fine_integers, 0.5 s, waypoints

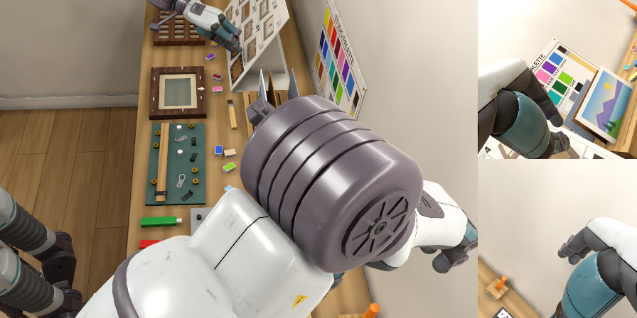R 518 -570 541, 0 0 -100, 100 0 0, 119, tips 21 -14 152, 30 130 154, 6 130 155. L 680 316 156, 62 -31 -72, -28 77 -57, 2, tips 22 -42 154, 24 -75 155, 9 -54 93. Base. Camera 285 -734 988, 25 60 -76, 94 -34 4
51765,-57022,54117,22206,22217,-40,11900,2126,-1357,15191,2996,12957,15361,573,13025,15452,68047,31577,15638,-6193,24009,-6559,225,2179,-4170,15367,2417,-7452,15497,854,-5418,9317,0,0,0

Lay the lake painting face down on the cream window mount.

51767,-57049,54080,22211,22223,-27,11900,2124,-1353,15192,2996,12954,15362,572,13023,15453,70044,28599,17167,374,24460,-3878,263,2189,-4135,15376,2415,-7480,15503,855,-5418,9327,-10,17,1
